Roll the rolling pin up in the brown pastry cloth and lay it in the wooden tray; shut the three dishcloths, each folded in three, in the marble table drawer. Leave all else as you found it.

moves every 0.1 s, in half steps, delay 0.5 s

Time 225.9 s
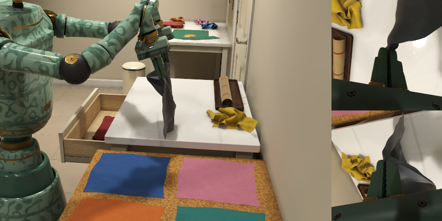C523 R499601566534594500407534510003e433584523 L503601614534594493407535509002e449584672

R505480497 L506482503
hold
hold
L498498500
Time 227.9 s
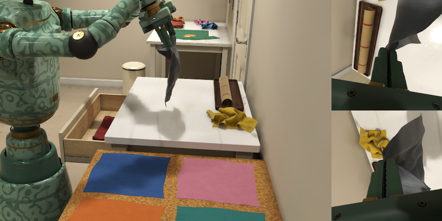C523 R505582592546589495412546510003e435571550 L509582645547588495412547510002e451572697

B497540500
B498533500
B499523500
B499514500
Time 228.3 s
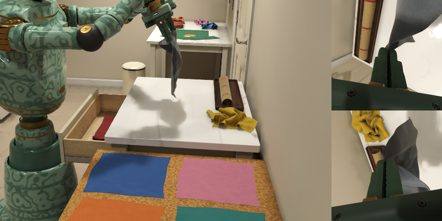C523 R506582617546589495412546510003e436571575 L511582670547588495412547510002e452572722

hold
R499498496500500498500
R498498498
hold
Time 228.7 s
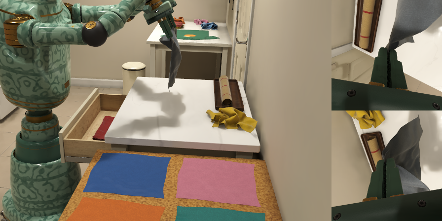C523 R507582633546589495412546510003e437571592 L511582686547588495412547510002e453572740

hold
hold
hold
hold
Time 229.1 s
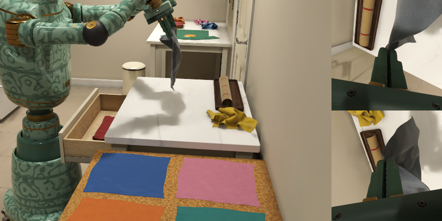C523 R507582635546589495412547510003e437571596 L511582688547588495412547510002e453572743

hold
hold
hold
hold
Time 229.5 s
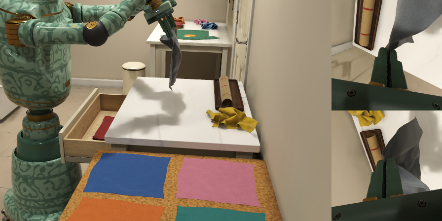C523 R507582635546588495412547510003e437571596 L512582688547588495412547510002e453572743

hold
hold
R509500497 L508500501
R519502493 L520502503
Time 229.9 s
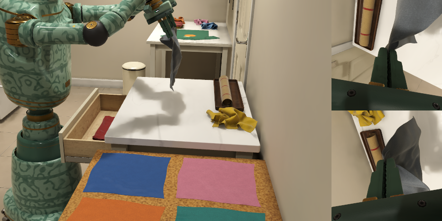C523 R507582635546588495412547510003e437571596 L512582688547588495412547510002e453572743

R530506491 L530506505
R536510490 L536510504
R534512490 L534514504
R532514491498498498500 L532516506
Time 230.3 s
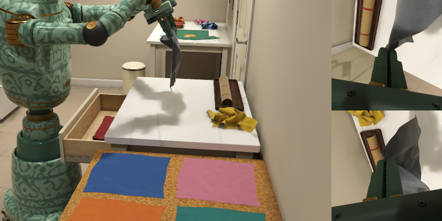C523 R508582635546588495412547510003e437571596 L512582688547588495412547510002e453572743

R530516493 L528518505
R526520492 L526520503
R524526492 L526524503
R521528494 L522528502
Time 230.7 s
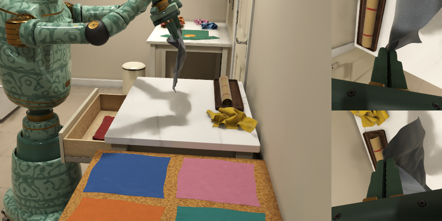C523 R515584633546589495412546510003e438572599 L519584689546589495412546510002e454572740

R517530495500500498500 L518532503
R515528497 L514530502
R511524496 L510524502
R505516497 L506516501
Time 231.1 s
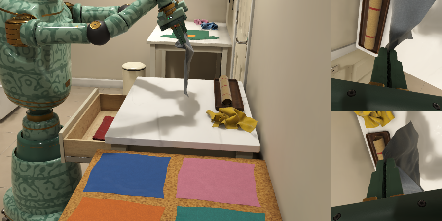C523 R521589631546588495412547509003e439572603 L526589690546588495412547510002e454574737

R500508498 L502508500
hold
hold
hold
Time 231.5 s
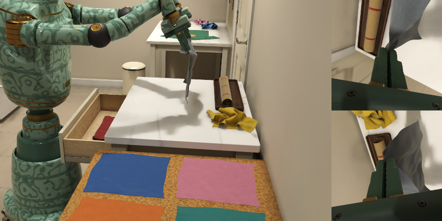C523 R525595630547588495412547509003e439575604 L530595690547588495412547510002e454577736

hold
hold
L498496502
hold
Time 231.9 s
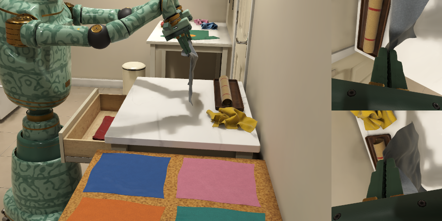C523 R526597629547588495412547509003e439576604 L530597690547588495412547510002e454578736

hold
hold
hold
R498498502
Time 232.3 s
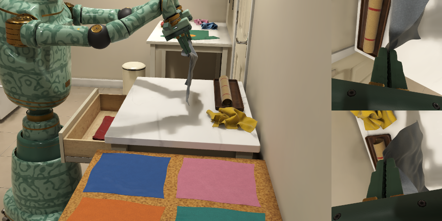C523 R526597629547588495412547509003e439576604 L530597690547588495412547510002e454578736

hold
hold
hold
hold
